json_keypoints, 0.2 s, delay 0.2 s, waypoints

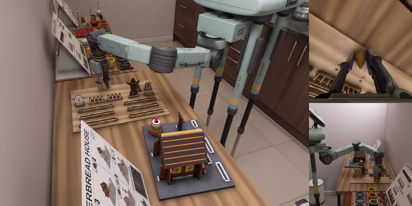R 656 -312 28, 0 0 -100, -98 -20 0, 33. Base. Camera 1081 579 618, -53 -61 -59, -77 64 3
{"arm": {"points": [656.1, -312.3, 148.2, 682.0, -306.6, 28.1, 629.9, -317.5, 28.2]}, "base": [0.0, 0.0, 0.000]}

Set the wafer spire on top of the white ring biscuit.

{"arm": {"points": [656.4, -285.8, 190.2, 681.8, -280.8, 70.2, 630.7, -291.2, 70.3]}, "base": [0.1, -0.3, 0.000]}
